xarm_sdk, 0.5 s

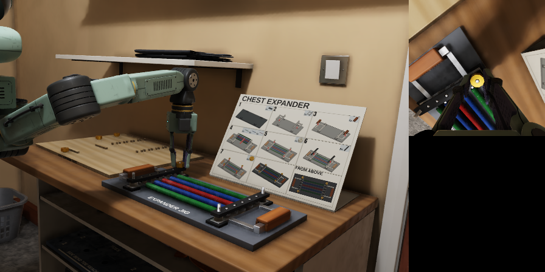R 610 -316 67, 0 0 -100, 83 -55 0, 25. Base. Camera -178 -1083 354, 75 64 -19, 66 -75 5
arm.set_servo_cartesian([610.4, -315.9, 66.5, -179.7, -0.1, 56.5])
arm.set_gripper_position(179)
base.move(0.0, 0.0, 0.0)

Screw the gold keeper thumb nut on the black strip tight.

arm.set_servo_cartesian([610.6, -315.4, 66.4, -179.8, 0.1, -7.7])
arm.set_gripper_position(110)
base.move(0.0, 0.1, 0.0)
